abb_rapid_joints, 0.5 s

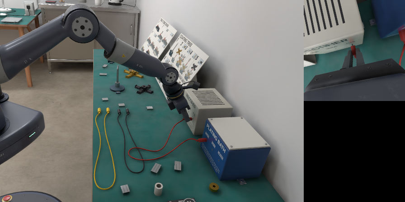R joints -39 68 48 -4 35 7, 626 454 69, 40 28 -88, 57 -82 0, 13. Torso joints 519. Base. Camera 767 -403 604, -29 83 -48, 92 37 9
MoveAbsJ [-39.3,68.1,47.6,-3.6,35.5,7.2], vmax, fine, tool0;
g_MoveTo 12.7;
Set_torso [519.2];
Set_base [0.0,0.0,0.0];

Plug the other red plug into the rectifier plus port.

MoveAbsJ [-39.3,70.0,43.4,-3.6,37.4,7.0], vmax, fine, tool0;
g_MoveTo 0.0;
Set_base [0.1,0.1,0.0];
